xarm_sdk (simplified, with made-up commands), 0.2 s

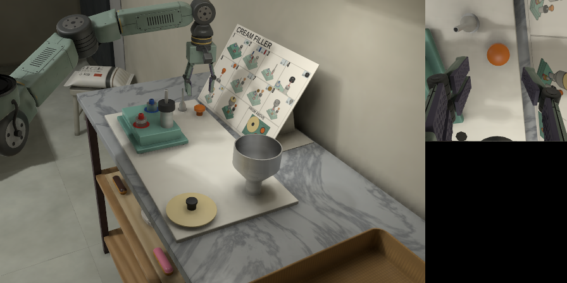R 845 39 112, -1 0 -100, 92 -39 -1, 64. Camera 79 -909 664, 56 64 -53, 77 -64 5
arm.set_servo_cartesian([845.5, 39.3, 112.3, -179.6, 0.4, 67.2])
arm.set_gripper_position(453)

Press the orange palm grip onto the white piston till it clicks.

arm.set_servo_cartesian([849.5, 41.1, 81.3, -180.3, 0.1, 77.2])
